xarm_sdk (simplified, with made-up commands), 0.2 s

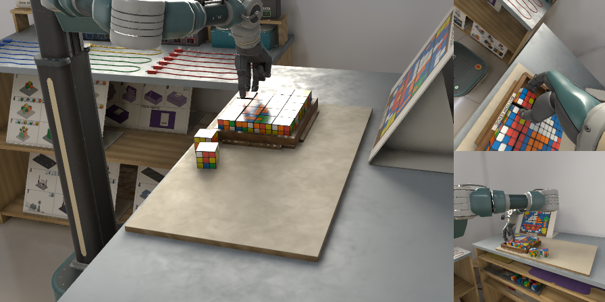R 427 0 70, 1 -26 -96, -4 96 -26, 48, tips 15 15 125, 24 78 126, 7 79 126, -10 41 64, -21 39 59. Base. Camera 942 -1360 657, -35 82 -46, 93 36 -6
arm.set_servo_cartesian([427.2, 0.1, 70.2, -164.7, 0.1, -177.5])
arm.set_gripper_position(426)
arm.move_thumb(14.8, 15.3, 124.6)
arm.move_index(24.0, 77.9, 125.5)
arm.move_middle(6.7, 78.9, 125.9)
arm.move_ring(-10.0, 41.1, 64.3)
arm.move_little(-21.2, 39.0, 58.6)
base.move(0.0, 0.0, 0.0)

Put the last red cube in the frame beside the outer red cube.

arm.set_servo_cartesian([428.3, -6.3, 70.9, -164.6, 0.0, -177.5])
arm.set_gripper_position(433)
arm.move_thumb(14.9, 14.5, 124.7)
arm.move_index(23.9, 78.2, 125.5)
arm.move_middle(6.6, 78.2, 125.8)
arm.move_ring(-10.0, 41.1, 64.9)
arm.move_little(-20.9, 39.1, 58.6)
base.move(0.0, -0.2, 0.0)
